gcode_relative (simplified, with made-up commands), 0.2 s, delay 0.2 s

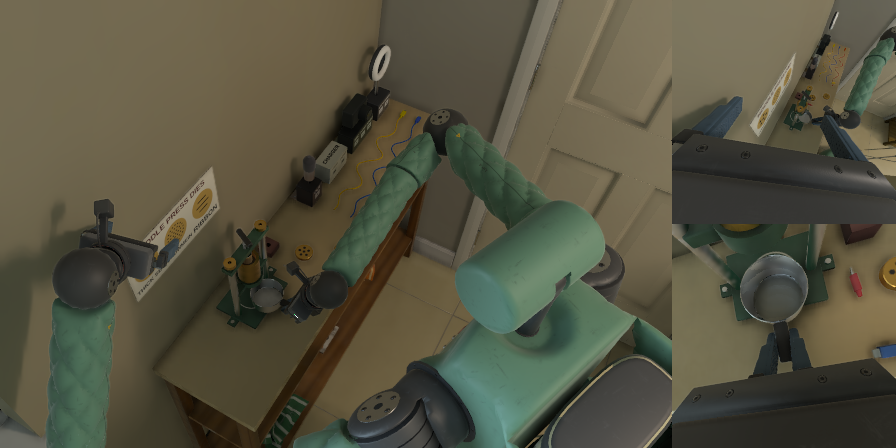R 573 104 48, 51 19 -84, 36 -93 0, 17. L 601 391 560, 55 -58 -60, -78 -62 -11, 110. Camera -99 565 1467, 45 -41 -80, -64 -77 3

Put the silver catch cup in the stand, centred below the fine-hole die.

T1 G91 G1 X12.6 Y5.0 Z-2.8 A-0.2 B-0.1 C0.1 S8.0
T2 G91 G1 X0.0 Y-0.1 Z0.0
